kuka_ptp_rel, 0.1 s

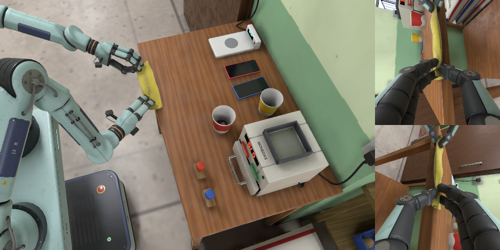R joints -67 81 -30 126 33 -91 62, 524 218 878, 71 64 -29, 38 0 93, 0, tips 0 -10 177, 15 8 179, -15 9 178. L joints 107 72 67 122 -4 13 -103, 523 406 877, 80 -50 -32, -37 0 -93, 0, tips 0 11 177, 15 -5 179, -15 -6 178. Torso joints 537. Camera 497 -402 1878, 13 43 -89, 96 -28 1

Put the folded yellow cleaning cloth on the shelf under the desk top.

R: PTP_REL {A1 -0.10, A2 -2.16, A3 0.25, A4 1.15, A5 -3.05, A6 3.31, A7 0.62}
L: PTP_REL {A1 -0.42, A2 -4.00, A3 -0.74, A4 1.13, A5 1.38, A6 -0.18, A7 2.45}
